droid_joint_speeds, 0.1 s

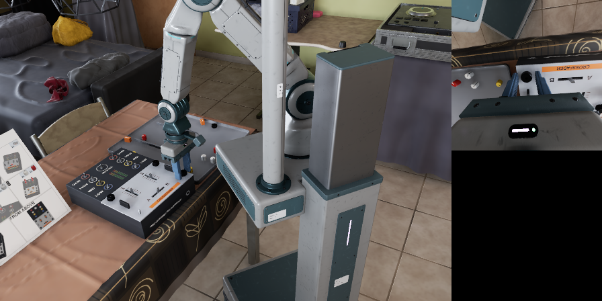R joints -80 33 -15 135 33 15 -1, 201 320 94, 1 0 -100, -58 81 0, 35. Torso joints 547. Base. Camera -800 528 842, 78 -28 -56, -37 -93 -6

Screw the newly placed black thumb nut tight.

[0.45, -0.04, 0.49, 0.01, -0.90, -0.09, -1.30, 0.68, 0.000, 0.000, 0.000, 0.00]
